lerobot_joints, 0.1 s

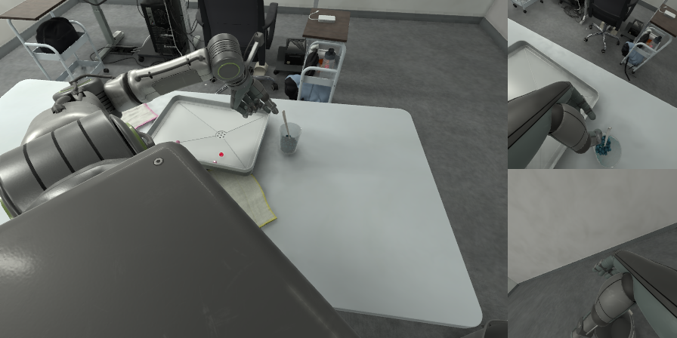R joints -9 52 106 19 -30 111, 600 -554 807, 73 49 -46, 54 -84 -4, 114, tips 18 -13 147, 25 124 148, 5 125 149, -15 125 145, -33 123 122. L joints 3 66 123 53 -84 133, 537 500 867, 49 -52 -70, -9 -83 55, 11, tips 18 -35 147, 19 -75 148, 7 -52 87, -12 -48 78, -25 -46 70. Torso joints 654. Camera 101 58 1376, 39 47 -79, 77 -64 0
{"right_j1.pos": -8.9, "right_j2.pos": 51.9, "right_j3.pos": 106.3, "right_j4.pos": 18.5, "right_j5.pos": -29.9, "right_j6.pos": 110.6, "right_grip.pos": 100, "right_thumb_x.pos": 17.7, "right_thumb_y.pos": -12.6, "right_thumb_z.pos": 147.0, "right_index_x.pos": 25.1, "right_index_y.pos": 124.1, "right_index_z.pos": 148.4, "right_middle_x.pos": 4.7, "right_middle_y.pos": 124.6, "right_middle_z.pos": 149.1, "right_ring_x.pos": -14.9, "right_ring_y.pos": 125.1, "right_ring_z.pos": 144.7, "right_little_x.pos": -33.4, "right_little_y.pos": 122.9, "right_little_z.pos": 122.4, "left_j1.pos": 2.5, "left_j2.pos": 66.1, "left_j3.pos": 123.2, "left_j4.pos": 52.8, "left_j5.pos": -84.3, "left_j6.pos": 133.4, "left_grip.pos": 9, "left_thumb_x.pos": 18.0, "left_thumb_y.pos": -35.2, "left_thumb_z.pos": 146.7, "left_index_x.pos": 18.7, "left_index_y.pos": -75.3, "left_index_z.pos": 147.9, "left_middle_x.pos": 7.4, "left_middle_y.pos": -51.8, "left_middle_z.pos": 86.8, "left_ring_x.pos": -11.8, "left_ring_y.pos": -47.8, "left_ring_z.pos": 77.7, "left_little_x.pos": -25.4, "left_little_y.pos": -46.5, "left_little_z.pos": 69.8, "t1.pos": 654.5}

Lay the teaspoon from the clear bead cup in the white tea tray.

{"right_j1.pos": -9.0, "right_j2.pos": 52.0, "right_j3.pos": 106.3, "right_j4.pos": 18.4, "right_j5.pos": -29.7, "right_j6.pos": 110.7, "right_grip.pos": 100, "right_thumb_x.pos": 17.7, "right_thumb_y.pos": -12.6, "right_thumb_z.pos": 147.0, "right_index_x.pos": 25.1, "right_index_y.pos": 124.1, "right_index_z.pos": 148.4, "right_middle_x.pos": 4.7, "right_middle_y.pos": 124.6, "right_middle_z.pos": 149.1, "right_ring_x.pos": -14.9, "right_ring_y.pos": 125.1, "right_ring_z.pos": 144.7, "right_little_x.pos": -33.4, "right_little_y.pos": 122.9, "right_little_z.pos": 122.4, "left_j1.pos": 6.8, "left_j2.pos": 57.8, "left_j3.pos": 121.0, "left_j4.pos": 48.6, "left_j5.pos": -90.0, "left_j6.pos": 130.1, "left_grip.pos": 12, "left_thumb_x.pos": 18.0, "left_thumb_y.pos": -32.2, "left_thumb_z.pos": 147.8, "left_index_x.pos": 17.7, "left_index_y.pos": -78.3, "left_index_z.pos": 148.9, "left_middle_x.pos": 7.4, "left_middle_y.pos": -51.9, "left_middle_z.pos": 88.9, "left_ring_x.pos": -11.8, "left_ring_y.pos": -48.1, "left_ring_z.pos": 79.4, "left_little_x.pos": -25.4, "left_little_y.pos": -46.5, "left_little_z.pos": 70.8, "t1.pos": 654.6}
